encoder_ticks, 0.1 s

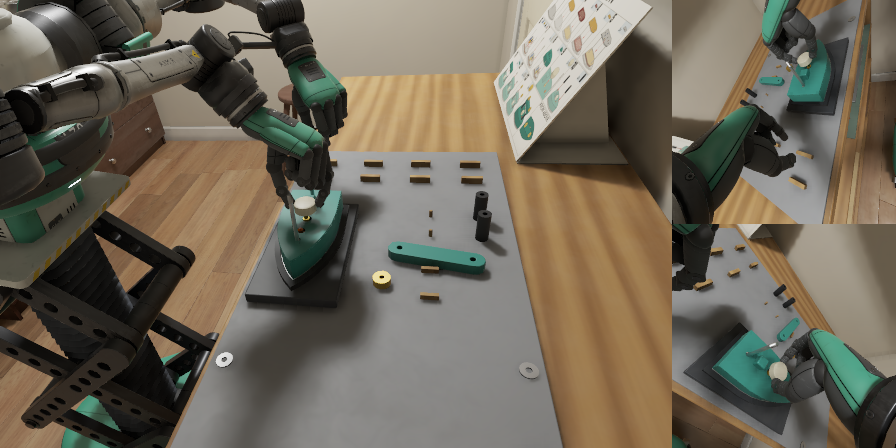R joints 112 22 -101 116 62 -89 87, 449 8 98, 2 -20 -98, 99 10 0, 16, tips 15 25 124, 15 67 125, 7 45 63, -10 42 56, -22 42 51. L joints 125 81 -118 129 92 -49 0, 427 199 90, 0 0 -100, -68 73 0, 13, tips 15 -28 125, 15 -66 126, 7 -44 73, -9 -40 66, -21 -39 59. Torso joints 228. Base. Camera 615 -492 442, -19 78 -60, 98 18 -9
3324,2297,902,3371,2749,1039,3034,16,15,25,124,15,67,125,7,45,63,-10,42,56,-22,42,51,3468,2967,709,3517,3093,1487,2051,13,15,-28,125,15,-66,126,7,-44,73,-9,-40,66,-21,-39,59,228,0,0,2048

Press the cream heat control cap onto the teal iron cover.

3322,2296,900,3372,2746,1040,3037,0,16,35,122,16,59,123,7,45,63,-10,42,56,-21,41,52,3468,2967,709,3517,3093,1487,2051,12,15,-28,125,15,-66,126,7,-44,73,-9,-41,65,-21,-39,59,228,0,0,2048
